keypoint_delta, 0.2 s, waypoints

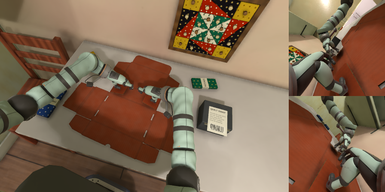R 44 636 404, -24 93 27, -83 -34 44, 30, tips 14 10 91, 13 67 91, 5 37 62. L -50 636 442, 36 93 2, -90 34 29, 30, tips 14 -9 91, 13 -68 91, 5 -37 62. Base. Camera 659, 5 84 54, 100 -6 0

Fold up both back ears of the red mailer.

R496510501509503498501501502t500499500i501500500m500500499 L503509498493503505502501503t499500500i500500500m500500500 B500500500
